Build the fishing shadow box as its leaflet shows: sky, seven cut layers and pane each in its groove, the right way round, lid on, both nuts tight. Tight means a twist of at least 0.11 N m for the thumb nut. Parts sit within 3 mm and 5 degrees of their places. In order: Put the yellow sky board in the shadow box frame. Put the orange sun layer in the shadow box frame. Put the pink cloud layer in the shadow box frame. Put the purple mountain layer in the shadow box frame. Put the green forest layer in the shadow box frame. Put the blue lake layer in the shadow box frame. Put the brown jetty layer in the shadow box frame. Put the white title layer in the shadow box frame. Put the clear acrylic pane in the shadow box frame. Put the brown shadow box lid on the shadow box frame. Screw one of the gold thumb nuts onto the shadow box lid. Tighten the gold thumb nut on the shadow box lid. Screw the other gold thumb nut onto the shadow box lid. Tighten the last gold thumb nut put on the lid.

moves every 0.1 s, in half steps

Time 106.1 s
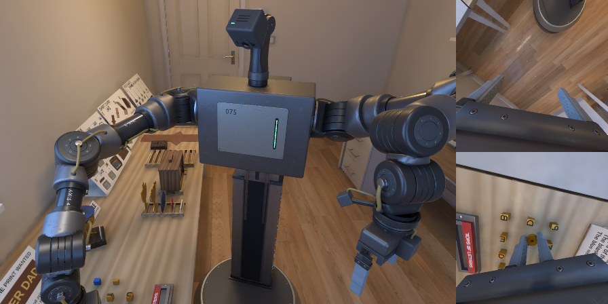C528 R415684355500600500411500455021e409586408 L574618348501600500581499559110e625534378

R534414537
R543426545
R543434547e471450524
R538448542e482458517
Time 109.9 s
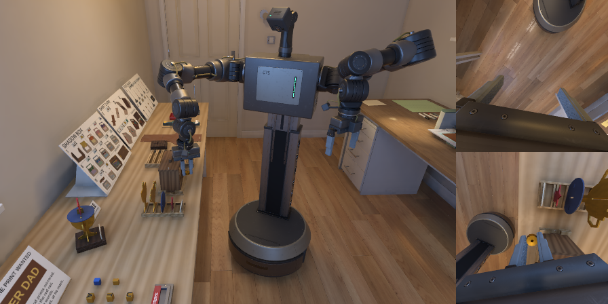C528 R459666516500600500406500466021e439571567 L604617481501600500588500548110e658534504

B457500494
B464500495
B470500496
B478500497
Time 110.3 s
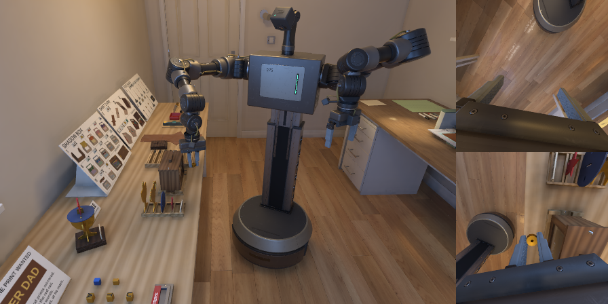C528 R464666533500600500406500467021e444571584 L608617495500600500588500547110e663534517

B484500498
B492500499
hold
hold
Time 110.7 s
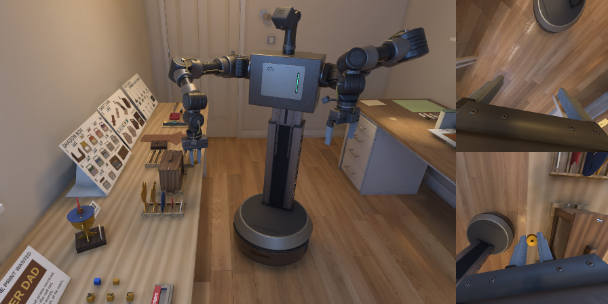C528 R465666537500600500406500467021e446571588 L609617499501600500588500547110e664534521

R490478494
R477454491500498500500
R452440482500496500500
R426446472500496500500
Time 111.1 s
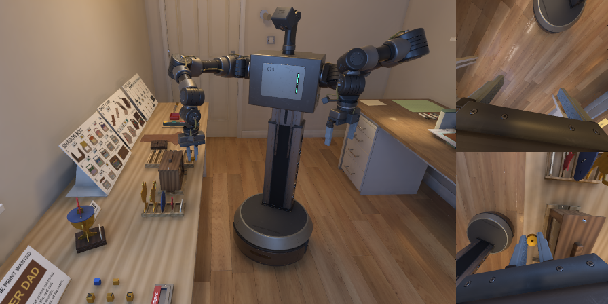C528 R461659535500600500406500466021e446566589 L609617498501600500588499547110e664534521

R407456462500496500500
R405470459500496500500
R414486463501496502500
R428502471499496502500
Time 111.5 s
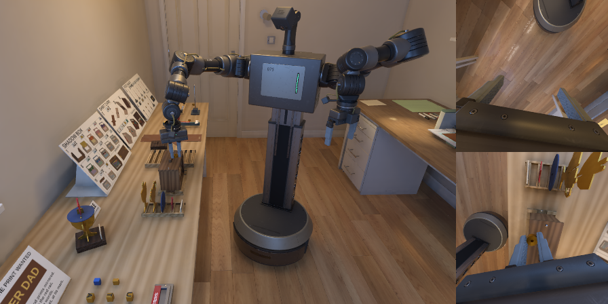C528 R443653527501600501407501464021e449564586 L609618498501600500588499547110e664534521

R454518481
R474528488
R489524497
hold
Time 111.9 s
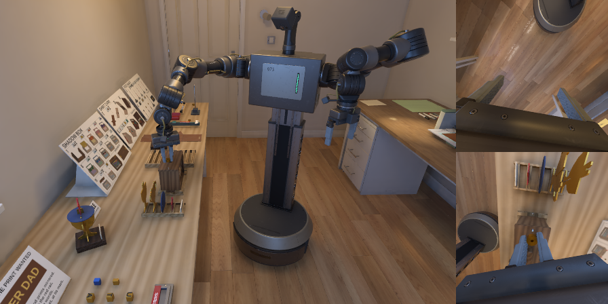C528 R436657525500600500407500462021e452568582 L609618498501600500588499547110e664534521

R500500500
hold
hold
hold
